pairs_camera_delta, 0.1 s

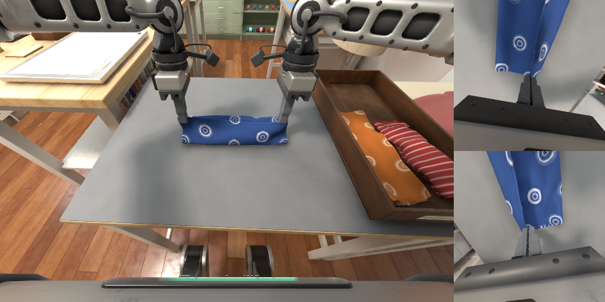R 147 -88 425, -1 73 69, 5 -69 72, 2. L -113 -88 421, -1 73 69, 4 69 -73, 2. Base. Head 0 53. Camera 353, 0 -61 -80

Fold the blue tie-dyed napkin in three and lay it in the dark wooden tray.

R: position x=+1 y=-12 z=+15 rotation rx=-1.5 ry=-0.3 rz=-0.4 grip=+4 | L: position x=+0 y=-12 z=+16 rotation rx=-1.5 ry=+0.3 rz=+0.4 grip=-2
